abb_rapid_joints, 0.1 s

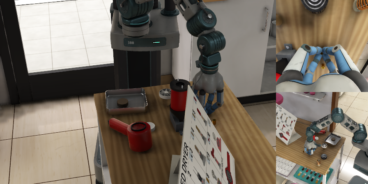R joints -3 -34 43 93 0 44 -23, 571 263 19, 0 0 -100, 51 86 0, 6, tips 0 -13 156, 12 0 156, 0 12 157, -13 0 157. Torso joints 587. Base. Camera 1844 56 901, -84 -2 -53, -1 100 -3
MoveAbsJ [-2.8,-33.7,43.5,93.1,0.2,43.7,-22.8], vmax, fine, tool0;
g_MoveTo 6.2;
Set_thumb [0.0,-13.2,155.9];
Set_index [12.1,0.0,156.4];
Set_middle [0.0,12.0,156.7];
Set_ring [-13.0,0.0,157.1];
Set_torso [586.7];
Set_base [0.0,0.0,0.0];

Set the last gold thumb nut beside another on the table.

MoveAbsJ [-2.8,-33.7,43.5,93.1,0.2,43.5,-23.0], vmax, fine, tool0;
g_MoveTo 8.3;
Set_thumb [0.0,-15.2,155.9];
Set_index [14.1,0.0,156.4];
Set_middle [0.0,14.0,156.7];
Set_ring [-15.0,0.0,157.1];
